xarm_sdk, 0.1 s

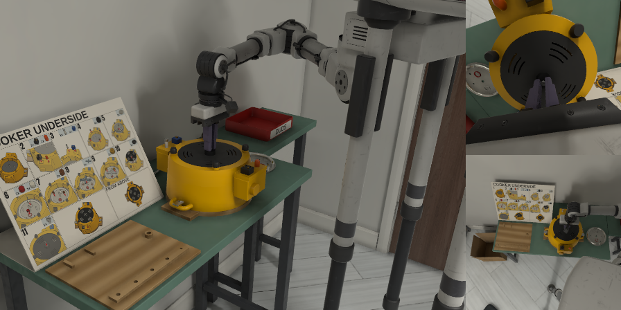R 522 248 913, 0 0 -100, -23 97 0, 9. Base. Camera -462 1044 1447, 68 -61 -41, -65 -76 4
arm.set_servo_cartesian([521.9, 248.0, 913.1, 179.9, 0.0, -166.7])
arm.set_gripper_position(71)
base.move(0.0, 0.0, 0.0)

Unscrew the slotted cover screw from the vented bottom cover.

arm.set_servo_cartesian([521.9, 248.0, 913.1, 180.0, 0.0, -136.1])
arm.set_gripper_position(0)
base.move(-0.1, -0.2, 0.0)
